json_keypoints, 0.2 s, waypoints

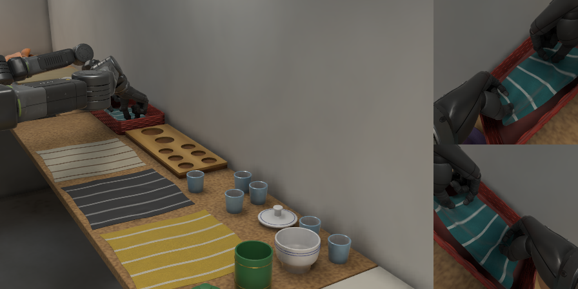R 710 53 20, 1 10 -99, 100 -5 1, 0, tips 16 36 124, 16 59 125, 6 44 70, -10 41 63, -22 40 56. L 752 199 21, -5 -9 -99, -86 51 0, 10, tips 15 -29 124, 15 -63 125, 7 -44 75, -10 -40 66, -21 -39 59. Base. Camera -381 -1375 602, 68 65 -35, 69 -72 0
{"right": {"points": [708.2, 41.1, 139.7, 699.6, 53.7, 20.2, 719.8, 52.8, 20.4], "thumb": [15.5, 36.0, 123.8], "index": [16.0, 58.6, 125.0], "middle": [6.2, 43.9, 70.3], "ring": [-9.9, 40.8, 62.5], "little": [-21.6, 39.8, 56.3]}, "left": {"points": [757.2, 210.0, 140.0, 738.8, 206.7, 20.5, 764.2, 191.7, 20.7], "thumb": [15.2, -28.7, 124.2], "index": [15.3, -62.5, 125.4], "middle": [6.7, -43.9, 74.6], "ring": [-9.5, -39.8, 66.3], "little": [-21.3, -39.4, 59.3]}, "base": [0.0, 0.0, 0.000]}

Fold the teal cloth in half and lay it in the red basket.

{"right": {"points": [708.2, 41.2, 159.7, 698.8, 53.7, 40.2, 720.6, 52.7, 40.4], "thumb": [15.5, 35.1, 124.1], "index": [15.9, 60.0, 125.6], "middle": [6.3, 43.9, 72.4], "ring": [-9.9, 40.8, 65.0], "little": [-21.0, 39.4, 58.8]}, "left": {"points": [757.4, 209.8, 160.0, 737.3, 207.6, 40.5, 765.8, 190.8, 40.6], "thumb": [14.4, -27.4, 125.2], "index": [14.6, -66.6, 126.3], "middle": [6.6, -43.6, 74.4], "ring": [-9.6, -39.8, 66.4], "little": [-21.1, -39.5, 59.5]}, "base": [-0.4, 0.0, 0.000]}
